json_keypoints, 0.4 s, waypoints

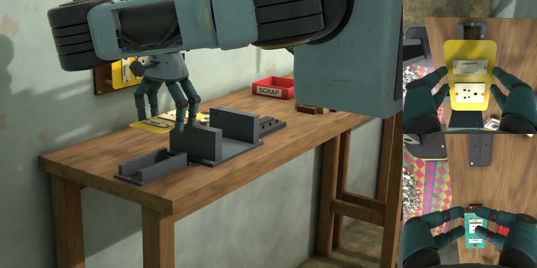R 395 -431 144, 0 0 -100, 100 0 0, 14, tips 19 -15 109, 19 15 109, -19 15 109, -19 -15 110. L 440 45 100, 0 -1 -100, 100 1 0, 76, tips 19 46 131, 19 -46 132, -19 -46 132, -19 46 131. Base. Camera -313 898 434, 59 -75 -31, -79 -62 0
{"right": {"points": [395.0, -430.8, 263.6, 378.2, -431.0, 143.6, 411.9, -431.0, 143.6], "thumb": [18.6, -15.0, 109.3], "index": [18.6, 14.9, 109.3], "middle": [-18.6, 15.1, 109.2], "ring": [-18.6, -15.4, 109.5]}, "left": {"points": [440.0, 45.9, 219.9, 488.2, 45.2, 100.1, 392.6, 44.8, 99.7], "thumb": [18.6, 45.9, 131.4], "index": [18.6, -45.9, 131.6], "middle": [-18.6, -45.9, 131.6], "ring": [-18.6, 45.8, 131.4]}, "base": [0.0, 0.0, 0.000]}

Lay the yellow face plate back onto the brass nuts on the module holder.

{"right": {"points": [395.0, -430.4, 263.6, 378.6, -430.9, 143.5, 412.0, -430.8, 143.6], "thumb": [18.6, -15.0, 109.2], "index": [18.6, 15.0, 109.2], "middle": [-18.6, 15.6, 109.4], "ring": [-18.6, -15.4, 109.6]}, "left": {"points": [445.5, 93.3, 180.2, 485.6, 93.6, 60.1, 405.0, 93.2, 60.2], "thumb": [18.6, 40.5, 131.7], "index": [18.6, -35.8, 132.0], "middle": [-18.6, -34.9, 131.9], "ring": [-18.6, 35.4, 131.6]}}
